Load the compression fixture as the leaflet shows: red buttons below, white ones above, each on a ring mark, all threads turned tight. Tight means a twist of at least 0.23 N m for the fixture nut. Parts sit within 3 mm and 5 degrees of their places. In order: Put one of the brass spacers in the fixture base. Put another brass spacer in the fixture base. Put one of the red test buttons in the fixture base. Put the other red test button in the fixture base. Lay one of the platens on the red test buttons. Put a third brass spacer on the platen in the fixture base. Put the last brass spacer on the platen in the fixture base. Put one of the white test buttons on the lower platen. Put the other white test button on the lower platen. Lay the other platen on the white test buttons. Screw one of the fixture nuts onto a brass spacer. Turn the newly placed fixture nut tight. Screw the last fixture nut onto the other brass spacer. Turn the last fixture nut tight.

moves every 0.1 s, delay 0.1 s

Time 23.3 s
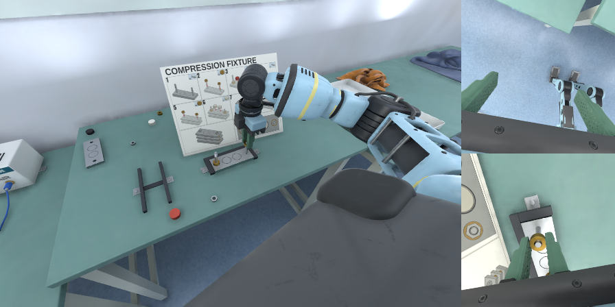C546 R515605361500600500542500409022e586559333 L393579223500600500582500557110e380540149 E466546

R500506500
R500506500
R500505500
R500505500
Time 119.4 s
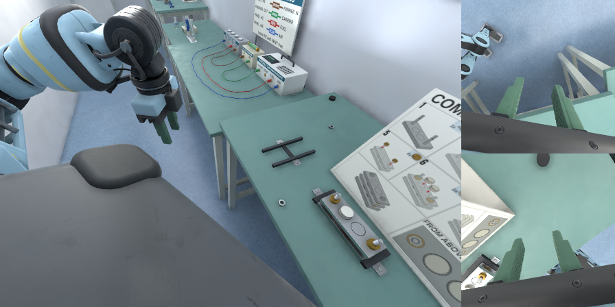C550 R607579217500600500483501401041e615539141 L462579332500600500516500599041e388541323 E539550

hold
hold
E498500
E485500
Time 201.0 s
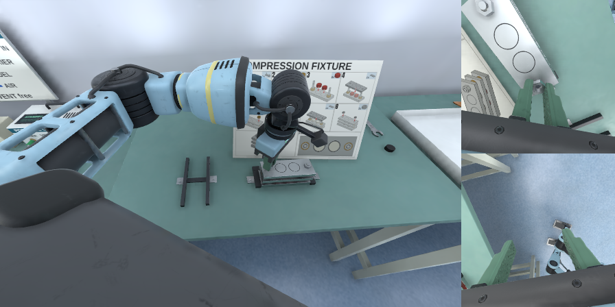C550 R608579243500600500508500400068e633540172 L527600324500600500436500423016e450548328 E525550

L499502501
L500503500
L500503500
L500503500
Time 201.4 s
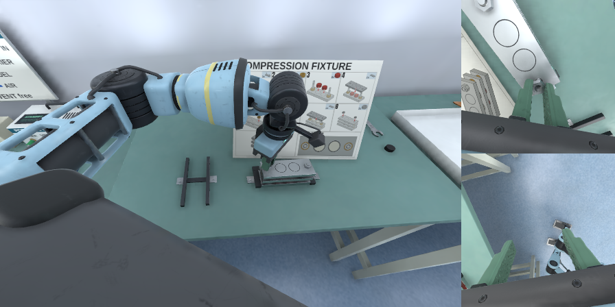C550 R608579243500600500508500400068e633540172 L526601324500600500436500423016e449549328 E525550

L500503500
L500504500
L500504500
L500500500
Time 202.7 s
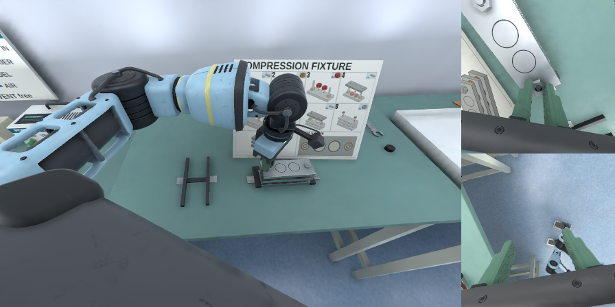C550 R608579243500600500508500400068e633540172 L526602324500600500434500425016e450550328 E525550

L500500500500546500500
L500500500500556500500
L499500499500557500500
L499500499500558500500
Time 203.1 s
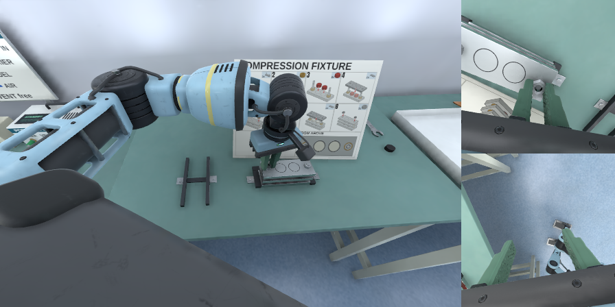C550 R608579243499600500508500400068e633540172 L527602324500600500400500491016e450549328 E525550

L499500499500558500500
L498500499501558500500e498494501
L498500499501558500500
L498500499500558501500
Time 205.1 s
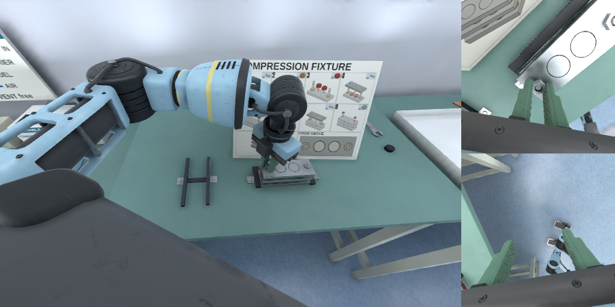C550 R608579243500600500508500400068e633540172 L526603324500600499543500410016e450545328 E525550

L500500502501512500500
hold
hold
L501500501501499500511
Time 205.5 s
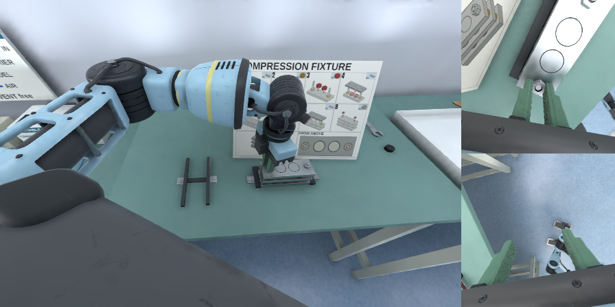C550 R608579243500600500508500400068e633540172 L526603324500600500533500406016e450545328 E525550

hold
hold
hold
L500500500500496500500
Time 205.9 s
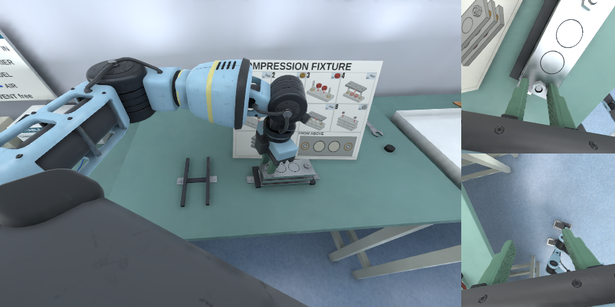C550 R608579243500600500508500400068e633540172 L527603324500600500533500406027e450545328 E525550

L500500500500476500500
L500500500500454500500
L500500500500444500500
L500500499500442500500
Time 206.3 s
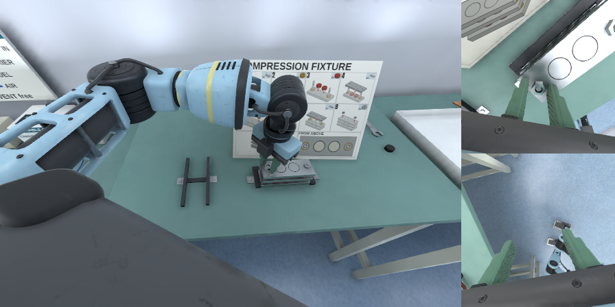C550 R608579243500600500508500400068e633540172 L527603324499600500579501439027e450546328 E525550

L500500500500442499500e500499500
L500500500500443499500
L500499500500443500500
L500500500499442500500
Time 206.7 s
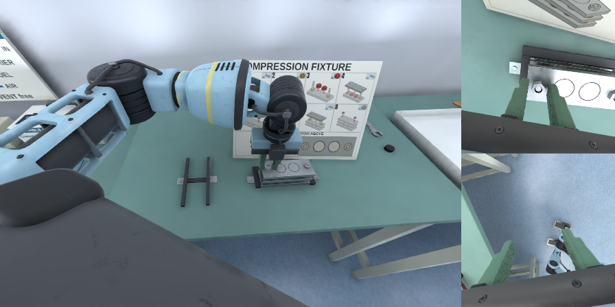C550 R608579243500600500508500400068e633540172 L527603324500600500598500521027e450546328 E525550

L500500500500442500500
L500500500500443500500
L500500499500443500500e499499501
L500501500500442500500
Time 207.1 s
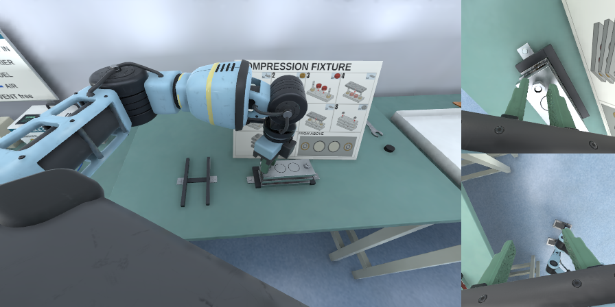C550 R608579243500600500508500400068e633540172 L527602324500600500547500588027e450547328 E525550

L500500500500442500500
L500498500500442499500
L500500500500442500500
L500501500500442500500
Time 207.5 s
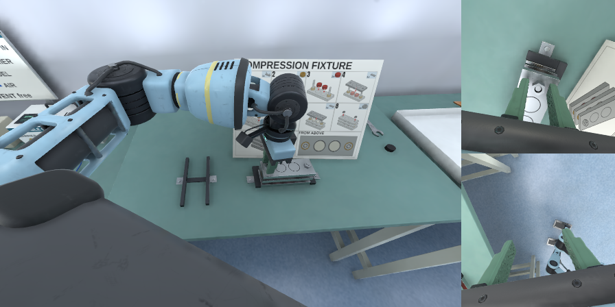C550 R608578243500600500508500400068e633540172 L526602324500600500462500592027e450547328 E525550

L501501500500443500500
L500500500500443500500e498499500
L500500500500442500500
L500500500500442500500
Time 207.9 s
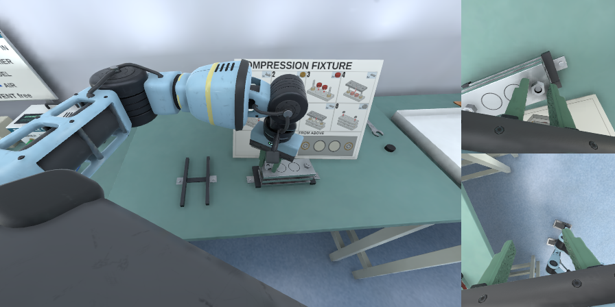C550 R608578243500600500508500400068e633540172 L527602324500600501405500531027e450548328 E525550

L500500500499442500500
L500499501500442500500
L500500500500443500500
L500500499500447500500
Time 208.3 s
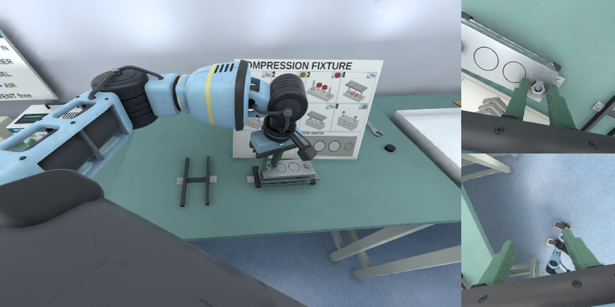C550 R608578243500600500508500400068e633540172 L527602324500600500415500447027e450550328 E525550

L500500500500466500500
hold
hold
hold
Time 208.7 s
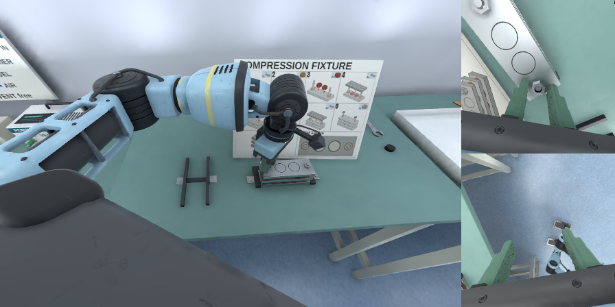C550 R608578243500600500508500400068e633540172 L527602324500600500435500424027e450550328 E525550

L500500500500500500473
hold
hold
hold
L500500500500513500500
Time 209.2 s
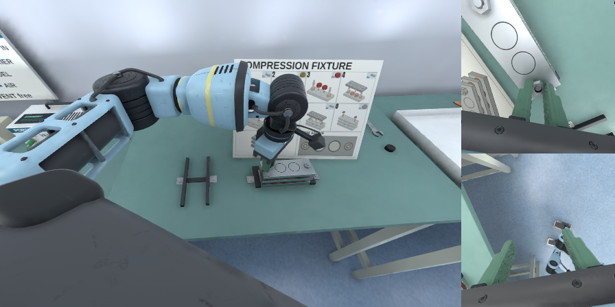C550 R608578243500600500508500400068e633540172 L527602324500600500435500424016e450550328 E525550

L500500500500536500500
L500500500500552500500e500495500
L500500500500557500500
L500500500500558500500
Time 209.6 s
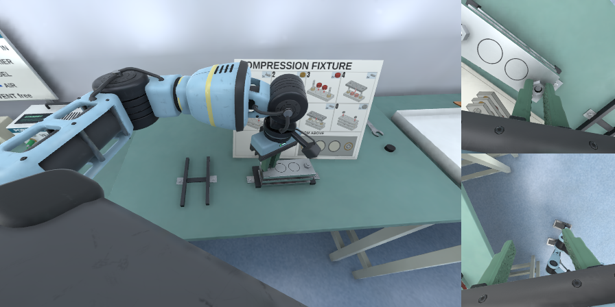C550 R608579243500600500508500400068e633540172 L527602324500600500408500461016e450549328 E525550

L500500500500558500500
L500500500500558500500
L500500500500558500500
L500500500500557500500
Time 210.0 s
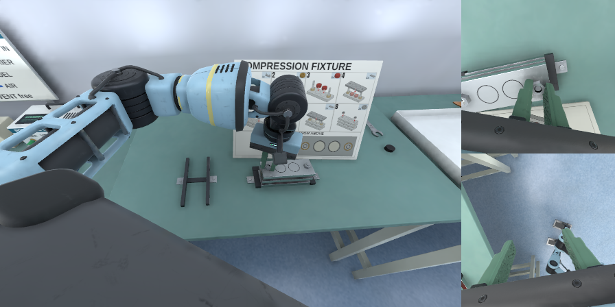C550 R608579243500600500508500400068e633540172 L527602324500600500417500556016e450549328 E525550

L500500500500557500500e498494501
L500500500500558500500
L500500500500558500500
L500500500500558500500
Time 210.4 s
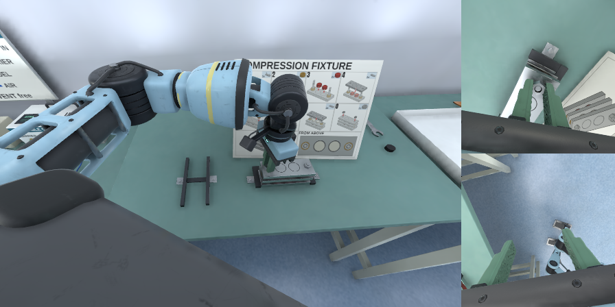C550 R608578243500600500508500400068e633540172 L527602324499600500489500599016e450547328 E525550

L500500500500557500500
L500500500500558500500
L500500500500558499500
L500500500500558499500
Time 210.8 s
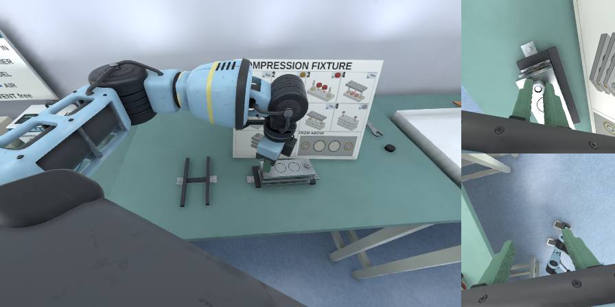C550 R608578243500600500508500400068e633540172 L527602324500600500569500572016e450546328 E525550

L500500500500558500500e500495500
L500500500501558500500
L500500500501558500500
L500500500500557500500
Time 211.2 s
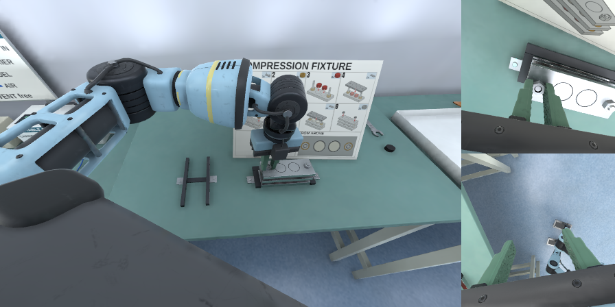C550 R608579243500600500508500400068e633540172 L527602324500600500600500504016e450545328 E525550

L500500500500558500500
L500500500500558500500
L500501500500558500500
L500501500501544500500
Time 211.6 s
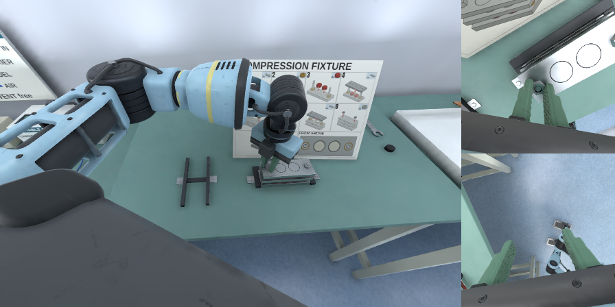C550 R608579243500600500508500400068e633540172 L527602324500600500559500419016e450546328 E525550

L500500500500522500500
L500500500500506500500
hold
hold
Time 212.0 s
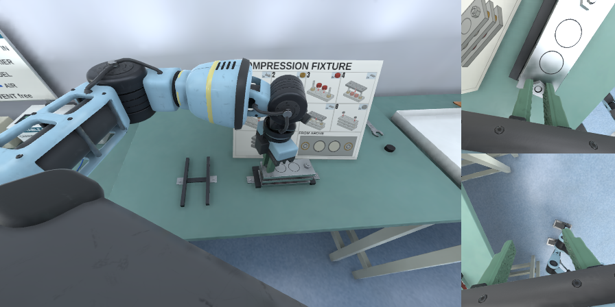C550 R608579243500600500508500400068e633540172 L527602324500600500532500405016e450546328 E525550

L500500500500500500511
hold
hold
hold
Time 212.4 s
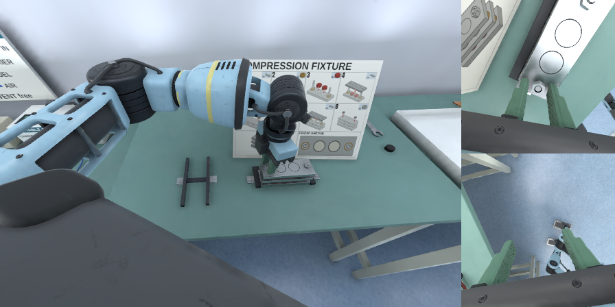C550 R608579243500600500508500400068e633540172 L527602324500600500532500405027e450546328 E525550

L500500500500487500500
L500501500500463500500e500497500
L500501500500447500500
L500500500500443500500
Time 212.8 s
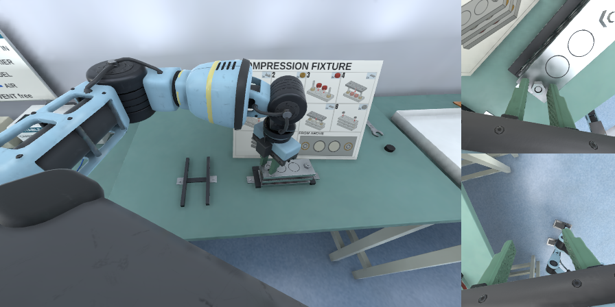C550 R608579243500600500508500400068e633540172 L527603324500600500572500430027e450545328 E525550

L500500500500443500500
L500499500500442500500
L500500500500442500500
L500500500500443500500
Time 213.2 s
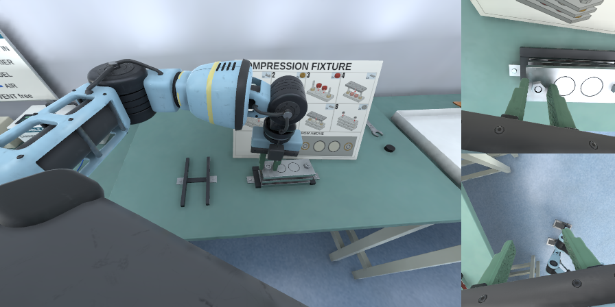C550 R608579243500600500508500400068e633540172 L527603324500600500600500510027e450546328 E525550

L500500500500442499500
L500500500500442499500e500500500
L499500500499443500500
L500500500499443500500
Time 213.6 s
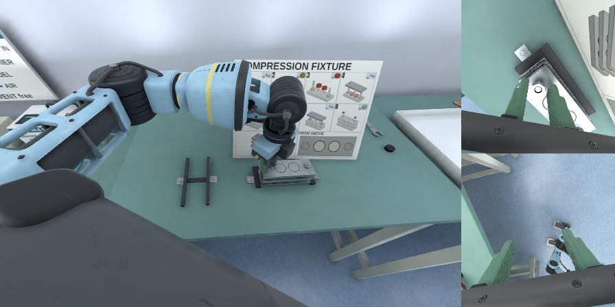C550 R608579243500600500508500400068e633540172 L527603324500600500557500582027e450547328 E525550

L500500500500442500500
L500500500500442500500
L500500500500442500500e501500500
L500500500500442500500
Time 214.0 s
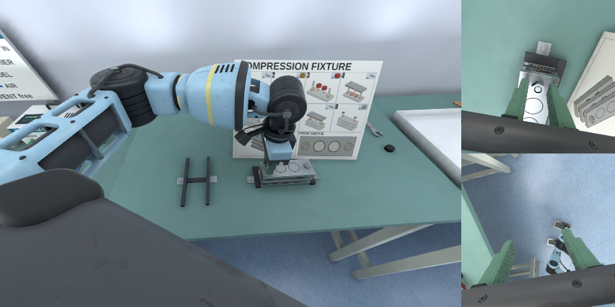C550 R608579243500600500508500400068e633540172 L527603324500600500473500596027e450548328 E525550

L500500500500442500500
L500500500500442500500
L500500500500442500500
L500500500500443500500e500500500
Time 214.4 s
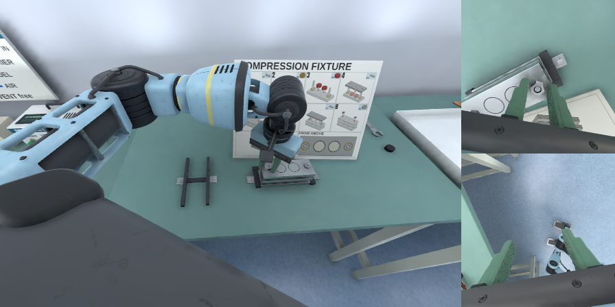C550 R608579243500600500508500400068e633540172 L527603324500600500409500541027e450549328 E525550

L500500500500443500500
L500500500500442500500
L500500500499442500500
L500500500499442500500
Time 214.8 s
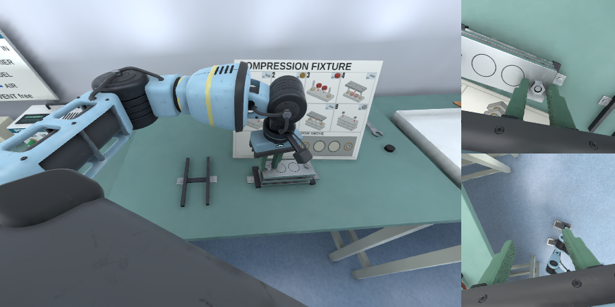C550 R608579243500600500508500400068e633540172 L527603324500600500410500457027e450550328 E525550

L500500500500455500500
L500500500500479500500
L500500500500495500500
hold
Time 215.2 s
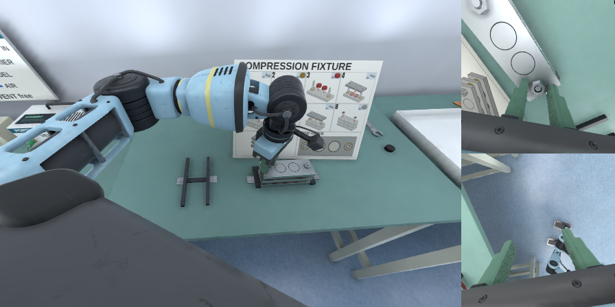C550 R608579243500600500508500400068e633540172 L527603324500600500435500424027e450551328 E525550

hold
L500500500500500500473
hold
hold
hold
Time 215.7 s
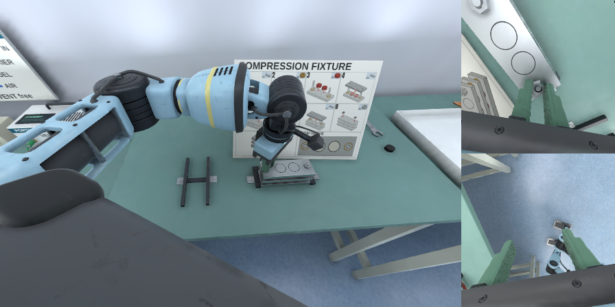C550 R608579243500600500508500400068e633540172 L527603324500600500435500424016e450551328 E525550

L500500500500513500500
L500500500500537500500
L500500500500552500500e500494501
L500500500501557500500
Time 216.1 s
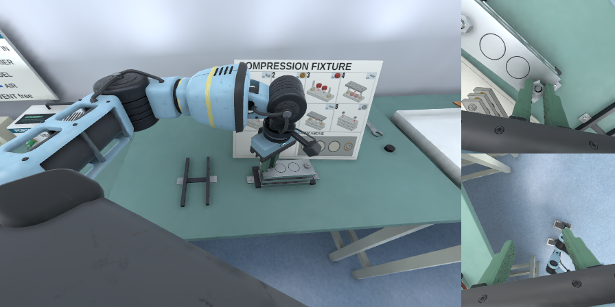C550 R608579243500600500508500400068e633540172 L527603324500600500408500462016e450550328 E525550

L500500500501558500500
L500500499500558500500
L500500499500558500500
L499500499501558500500
